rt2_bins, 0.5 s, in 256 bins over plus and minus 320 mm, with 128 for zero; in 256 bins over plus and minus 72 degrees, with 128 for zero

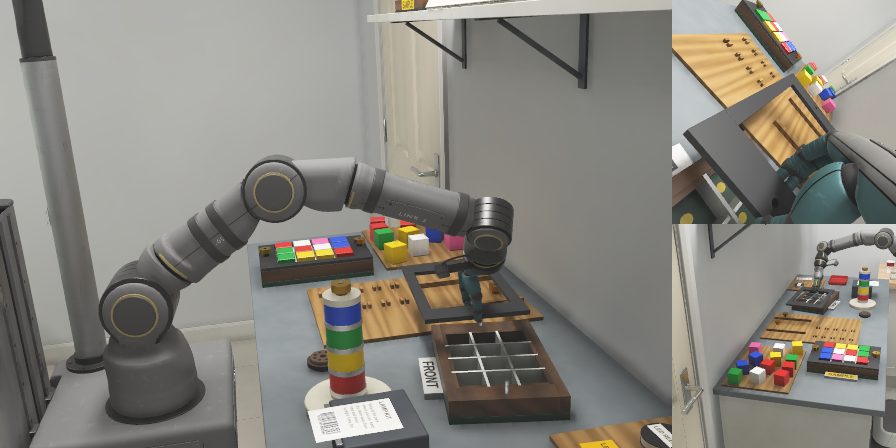R 587 47 1013, 9 3 -100, 9 100 4, 34, tips 13 16 104, 17 62 105, 3 62 106. Base. Camera 221 -982 1493, 13 95 -28, 99 -16 -7

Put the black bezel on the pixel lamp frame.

0 126 87 126 131 128 122 195 128 128 128 128 128 128 128 128 128 128 128 128
